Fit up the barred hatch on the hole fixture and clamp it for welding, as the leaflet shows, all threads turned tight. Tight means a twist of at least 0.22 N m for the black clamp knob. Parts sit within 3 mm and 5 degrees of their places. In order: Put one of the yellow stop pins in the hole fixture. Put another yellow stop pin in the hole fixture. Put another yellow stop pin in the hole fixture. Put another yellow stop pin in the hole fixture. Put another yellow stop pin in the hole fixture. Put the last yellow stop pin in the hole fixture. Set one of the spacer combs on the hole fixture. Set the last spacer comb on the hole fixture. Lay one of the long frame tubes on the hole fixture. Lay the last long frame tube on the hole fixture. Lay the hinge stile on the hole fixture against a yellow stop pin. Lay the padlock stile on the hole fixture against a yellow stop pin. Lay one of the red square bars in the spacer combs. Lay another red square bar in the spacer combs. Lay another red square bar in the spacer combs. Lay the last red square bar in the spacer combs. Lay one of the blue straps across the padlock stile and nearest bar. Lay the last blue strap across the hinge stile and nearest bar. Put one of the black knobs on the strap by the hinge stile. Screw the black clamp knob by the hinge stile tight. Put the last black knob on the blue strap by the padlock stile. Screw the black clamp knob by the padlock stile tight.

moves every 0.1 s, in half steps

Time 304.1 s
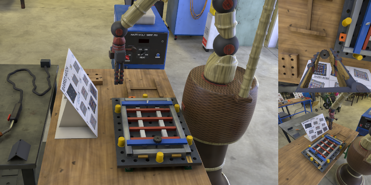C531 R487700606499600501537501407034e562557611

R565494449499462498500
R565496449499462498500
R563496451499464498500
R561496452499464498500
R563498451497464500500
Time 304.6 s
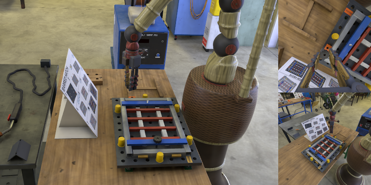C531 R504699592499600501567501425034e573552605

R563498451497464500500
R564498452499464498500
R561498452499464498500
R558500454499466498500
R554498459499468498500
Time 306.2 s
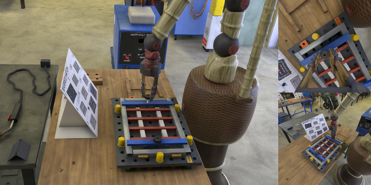C531 R526701574500600500592500461034e585548599

hold
hold
R502496503
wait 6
R502500503
R502504503498500501500
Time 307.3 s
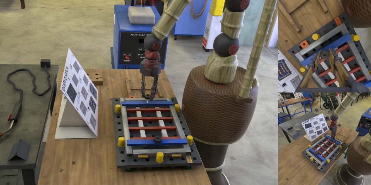C531 R526701575500600500592500461034e585548599

R501510502
R501514502498500501500
R502516503
R504516502
R501510502
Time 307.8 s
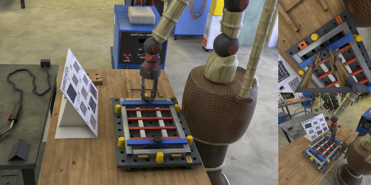C531 R526706575500600499592500461034e582550598

R501502502498508501500
R501500502498546501500
R501500502500588500500
R500500503500606500500
R500500503500610500500
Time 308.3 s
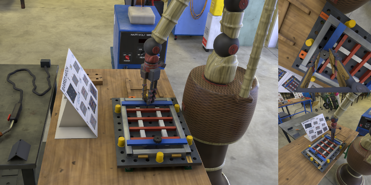C531 R526706575500600499559500419034e582550598

R502500503500610500500
R502500503500610500500
R502500503500610500500
R502500503500610500500
R502500503500610500500
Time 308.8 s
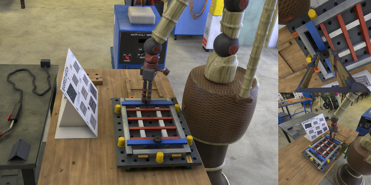C531 R526706575499600499461499408034e582550598

R502500503500610500500
R504500502500610500500
R504500502500612500500
R504500502499612498500
R503500500499610498500
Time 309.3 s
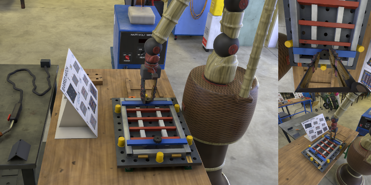C531 R526706575499600499401499486034e582550598

R503500500500610500500
R503500500500610500500
R503498500499610498500
R503498500499604498500
R503498500499564498500
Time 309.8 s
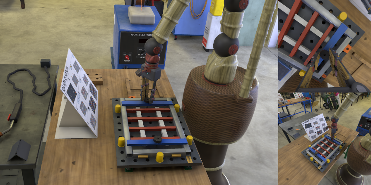C531 R527706575499600500436500577034e582550598

R501498502499522498500
hold
hold
R501498502499502498510
R501498502499502498509
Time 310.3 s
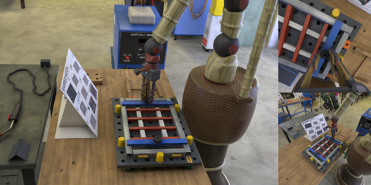C531 R527706575499600500444500583034e582550598

hold
hold
hold
hold
R503498500500492500500
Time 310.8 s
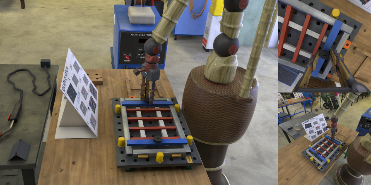C531 R527706575500600499444500583043e582550598

R503496500498454501500
R501496502498414501500
R500496503500396500500
R501496502500392500500
R501496502500390500500
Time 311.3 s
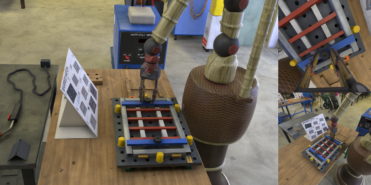C531 R526706575500600499403500523043e582550598

R502496503500392500500
R502498503498392501500
R502498503498392501500
R502496503500392500500
R501496502501392502500
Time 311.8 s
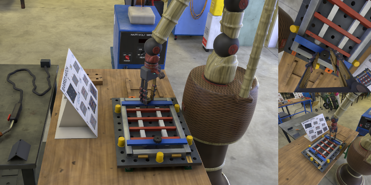C531 R527706575500600499430499429043e582550598

R501498502500392500500
R502498503500392500500
R500496503498392501500
R502496503498392501500
R502496503500392500500
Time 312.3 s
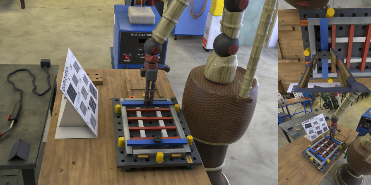C531 R526706575499600499525499403043e582550598

R501498502501392502500
R500498500501392502500
R501498502500392500500
R502496503500392500500
R502496503500392500500
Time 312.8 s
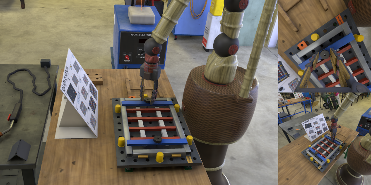C531 R526706575499600499596500471043e582550598

R503496500500392500500
R501498502498392501500
R501498502498392501500
R502496503500392500500
R503496500501392502500
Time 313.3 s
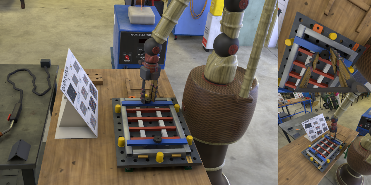C531 R526706575500600499574501567043e582550598

R503498500498392501500
R504498502500392500500
R502496503500400500500
R501496502500438500500
R501496502498478501500
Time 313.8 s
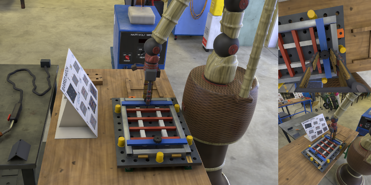C531 R526706575500600500496500600043e582550598

R502498503
R502498503500502500460
R502498503500502500460
R501496502500500500460
hold
hold
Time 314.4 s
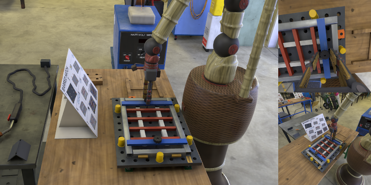C531 R526706575499600499495501600043e582550598

hold
hold
R501498502500500500460
hold
hold
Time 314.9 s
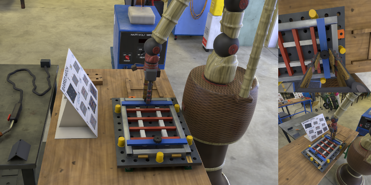C531 R526706575500600499495501600034e582550598

hold
hold
R503498500500508500500
R501498502500546500500
R501498502500586500500
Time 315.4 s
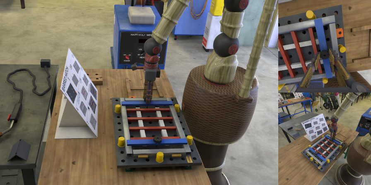C531 R526706575500600499509501600034e582550598

R501498502500604500500
R501498502500608500500
R501498502500610500500
R501498502500610500500
R501498502500608500500
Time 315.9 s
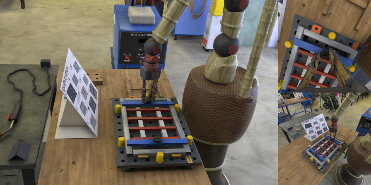C531 R526706575499600499589501545034e582550598

R501498502500608500500
R501498502500608500500
R501498502500608500500
R501498502499608498500
R501498502499608498500
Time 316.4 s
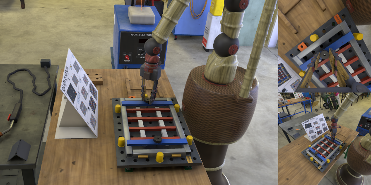C531 R527706575499600499585500447034e582550598

R501498502500608500500
R501498502499610498500
R501498502497610500500
R501498502500608500500
R501498502500608500500
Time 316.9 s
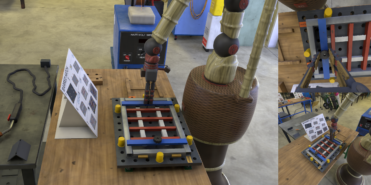C531 R527706575499600500499500400034e582550598

R501498502498608501500
R501498502498608501500
R501498502498608501500
R501498502498608501500
R501498502500608500500
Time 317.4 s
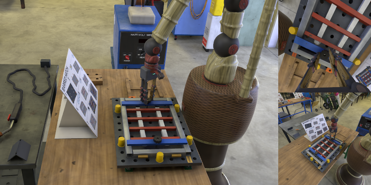C531 R527706575499600500414499449034e582550598

R501498502500608500500
R501498502498608501500
R501498502500608500500
R501498502500608500500
R503498500498608501500
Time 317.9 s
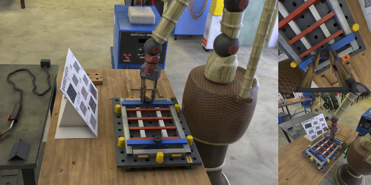C531 R526706575500600499412500547034e582550598

R503498500500602500500
R503498500500564500500
hold
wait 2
R503498500500500500510
R503498500500500500509
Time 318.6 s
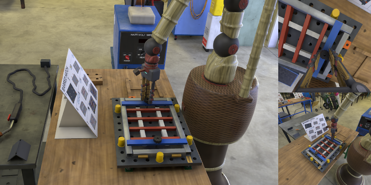C531 R526706575499600499444500583034e582550598

hold
hold
hold
hold
R501496504498474501500
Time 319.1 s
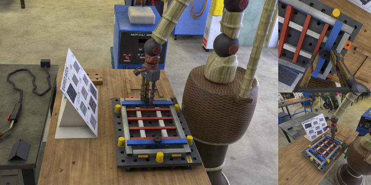C531 R527707574499600500444500583043e582550598

R501496504498432501500
R502496503500402500500
R501496502500392500500
R501498502500392500500
R502498503500392500500
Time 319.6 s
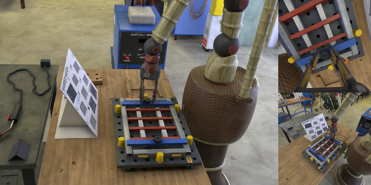C531 R526706575500600499401500513043e582550598

R502496503500392500500
R502496503498392501500
R502498503498392501500
R502498503500392500500
R501496502501392502500
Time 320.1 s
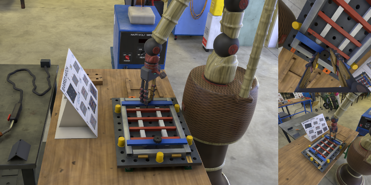C531 R527707575500600499438499422043e582551598

R501496502500392500500
R502498503500392500500
R501498502500392500500
R501496502500392500500
R501496502498392501500
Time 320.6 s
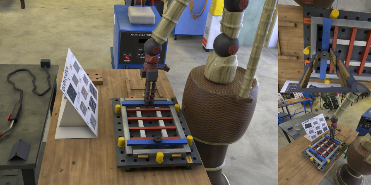C531 R526706575500600500535500406043e582551598

R501498502498392501500
R502498503500392500500
R501496502501392502500
R501496502501392502500
R502496503500392500500
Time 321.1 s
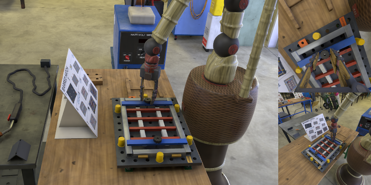C531 R526706575499600500598501481043e582551598

R501498502500392500500
R501498502498392501500
R503498500498392501500
R504496502500392500500
R502496503500392500500
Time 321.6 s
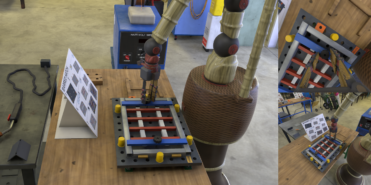C531 R526707575499600499567501574043e582551598

R501496502500392500500
R501498502500392500500
R501498502498416501500
R502496503498460501500
hold
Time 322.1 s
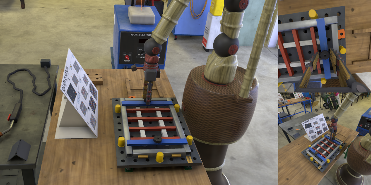C531 R526706575499600499494501600043e582551598

hold
R503498500500502500460
R501498502500500500460
R501498502500500500460
hold
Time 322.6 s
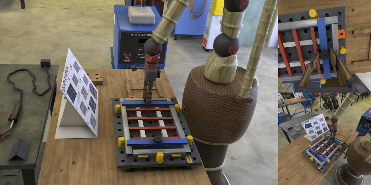C531 R526707575499600499495501600040e582551598

R502496503500500500460
R503496500
hold
hold
R503496500500524500500
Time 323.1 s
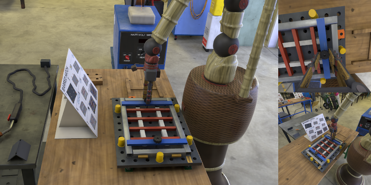C531 R526707575499600499495501600034e582551598

R503496500500568500500
R503496500500600500500
R501496502500608500500
R501496502500610500500
R501496502500610500500
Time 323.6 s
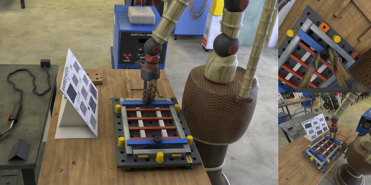C531 R526707575499600499571501570034e582551598

R501496502500608500500
R500496500500608500500
R500496500499610498500
R501496502499610498500
R501496502500608500500
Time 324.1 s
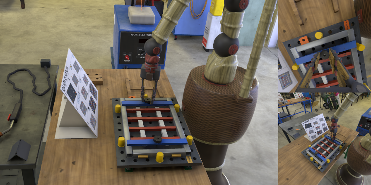C531 R527707575499600500597501475034e582551598

R501496502499608498500
R501496502499608498500
R501496502499608498500
R501496502497608500500
R501496502498608501500
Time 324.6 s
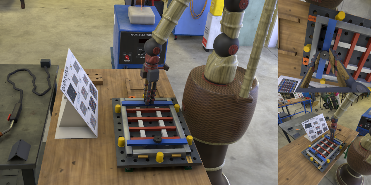C531 R527707575499600500529500404034e582551598

R501496502499608498500
R501496502497608500500
R501496502498608501500
R501496502498608501500
R501496502498608501500
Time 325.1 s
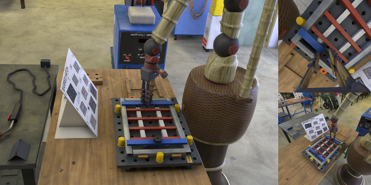C531 R527707575500600499434499425034e582551598

R501496502500608500500
R501496502500610500500
R501496502500608500500
R501496502500608500500
R501496502500608500500
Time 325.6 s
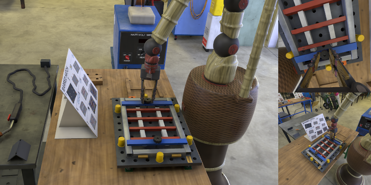C531 R526707575500600499402500518034e582551598

R501496502500608500500
R503496500500608500500
R503496500500584500500
R503496500500540500500
R503496500500510500500
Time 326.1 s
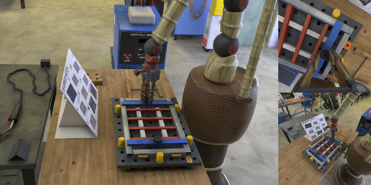C531 R526707575499600499444500583034e582550598

hold
hold
R503496500500500500510
R503496500500500500509
R503496500500498500500
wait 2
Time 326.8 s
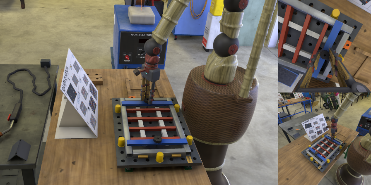C531 R527707575499600499444500583038e582550598

hold
R501498504
hold
R502498503500476500500
R504496502500432500500
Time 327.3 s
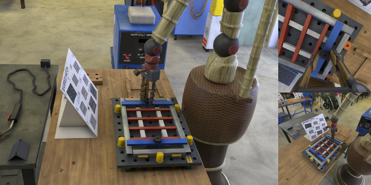C531 R526707575499600499438500579043e582551598

R503496500500402500500
R501496502500392500500
R502498503500392500500
R502498503498392501500
R502496503498392501500
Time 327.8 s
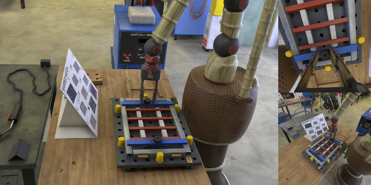C531 R527707575499600499400499492043e582551598

R501496504500392500500
R501496504500392500500
R501498502500392500500
R501498502500392500500
R501496502500392500500
